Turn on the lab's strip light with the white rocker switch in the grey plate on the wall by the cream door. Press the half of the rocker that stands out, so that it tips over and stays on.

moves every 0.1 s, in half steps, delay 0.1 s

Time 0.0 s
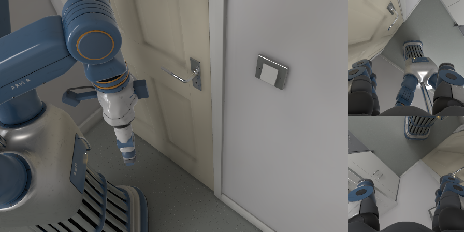C554 R463625335500600500493500600114t500428616i515570617m485570617e391593316 L446614418500600500507500400115t500572616i515429617m485429617e376588434

hold
Rt500505503i500497501m500497501
Rt500527508i499485506m500485506
Rt500552506i498469508m500469508
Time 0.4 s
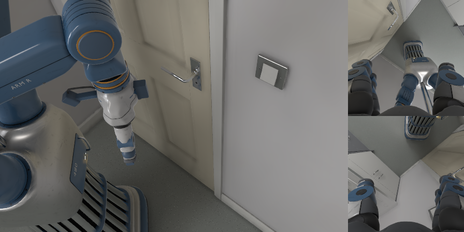C554 R463625335500600500493500600112t500433618i515568619m485568619e391593316 L446614418500600500507500400115t500572616i515429617m485429617e376588434

Rt500571493i497459506m500459506
Rt500561485
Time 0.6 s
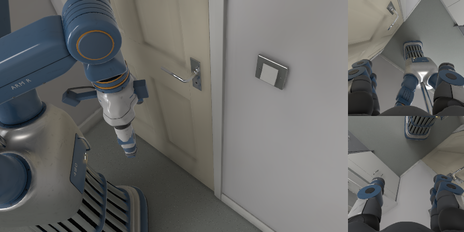C554 R463625335500600500493500600059t500468624i514549625m485549625e391593316 L446614418500600500507500400115t500572616i515429617m485429617e376588434

hold
Rt500520488
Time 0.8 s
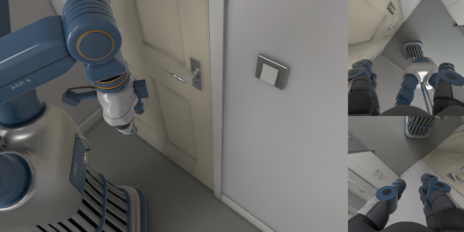C554 R463625335500600500493500600005t500503612i512531625m485530625e391593316 L446614418500600500507500400115t500572616i515429617m485429617e376588434

Rt500508495i500492499m500492498
Rt500502499i501493494m500493494
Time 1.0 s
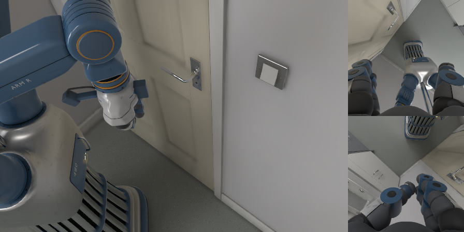C554 R463625335500600500493500600000t500507609i512528625m485528625e391593316 L446614418500600500507500400115t500572616i515429617m485429617e376588434

Rt500496503i502496484m500496484
Rt500494504i503502474m500500475
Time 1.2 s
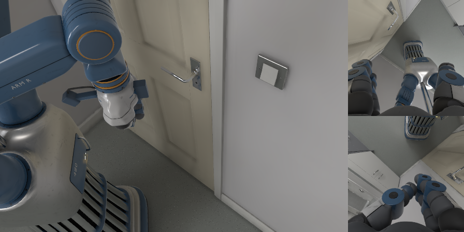C554 R463625335500600500493500600000t500507609i513521620m485521620e391593316 L446614418500600500507500400115t500572616i515429617m485429617e376588434

Rt500492505i502505477m500506476
Rt500497502i501507484
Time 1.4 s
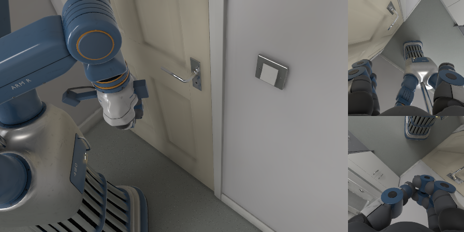C554 R463625335500600500493500600000t500502613i515523601m485522600e391593316 L446614418500600500507500400115t500572616i515429617m485429617e376588434

Rt500496503i500506492
Ri500503496m500503497
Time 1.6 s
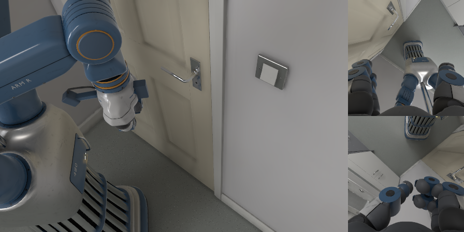C554 R463625335500600500493500600002t500501613i515526597m485526597e391593316 L446614418500600500507500400115t500572616i515429617m485429617e376588434

Rt500498501i500502498m500502499
R504504504503498494500
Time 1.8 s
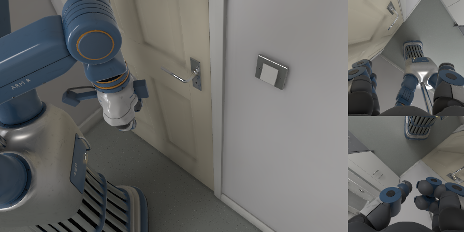C554 R463625335500600500493500600005t500499614i515527596m485527596e391593316 L446614418500600500507500400115t500572616i515429617m485429617e376588434

R513512510507496484500
R523522517511494477500
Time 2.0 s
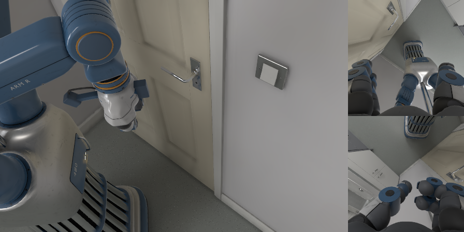C554 R465627336507600504491497600005t500499614i515527595m485527596e389592315 L446614418500600500507500400115t500572616i515429617m485429617e376588434

R531530523516494470500 L497498500
R544540530516492468500t500501500
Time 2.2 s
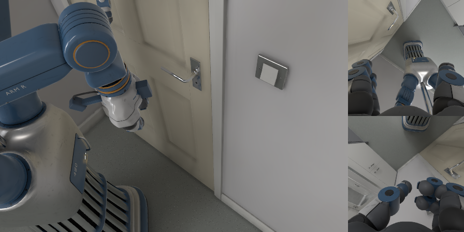C554 R468630338515598508489493599006t500499614i515527595m485527596e386591313 L446614418500600500507500400115t500572616i515429617m485429617e376588434

R551548537517492466500
R556550540517492466500
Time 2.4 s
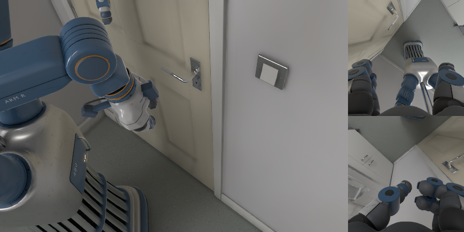C554 R475636343530594516484488598005t500499614i515527595m485527596e385591311 L446614418500600500507500400115t500572616i515429617m485429617e376588434

R556550540517492466500t500499500 L500500500
R555550541519490465500t500499500
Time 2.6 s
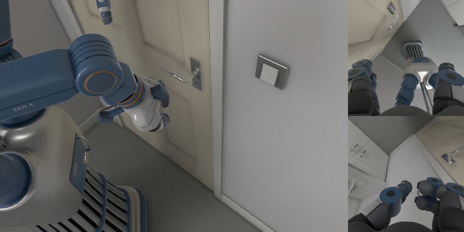C554 R479640347538590522480485597005t500500614i515527595m485527596e385591311 L446614418500600500507500400115t500572616i515429617m485429617e376588434

R555550541519490465500
R558550541517492466500t500500501
